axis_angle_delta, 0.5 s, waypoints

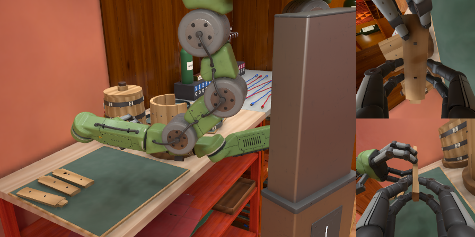R 405 198 137, 87 48 -9, 40 -82 -42, 6, tips 19 -11 146, 18 11 147, -18 11 146, -18 -11 146. L 479 228 167, 40 -82 -42, 19 52 -83, 43, tips 19 28 146, 18 -31 146, -18 -30 146, -18 29 146. Base. Camera -606 755 643, 78 -53 -34, -57 -82 -5

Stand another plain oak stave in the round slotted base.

right position: 0.7 -2.7 3.7; rotation: 0.71 0.59 -0.39 14.5; gripper: 0.0; thumb: 0.0 2.5 -1.4; index: 0.0 -3.6 -2.3; middle: 0.0 -3.4 -2.1; ring: 0.0 3.5 -2.2
left position: -0.7 3.9 0.3; rotation: 0.73 0.66 0.19 4.1; gripper: 5.2; thumb: 0.0 0.6 0.0; index: 0.0 -0.4 0.0; middle: 0.0 -0.5 0.0; ring: 0.0 0.5 0.0
base: 0.0 0.0 0.0
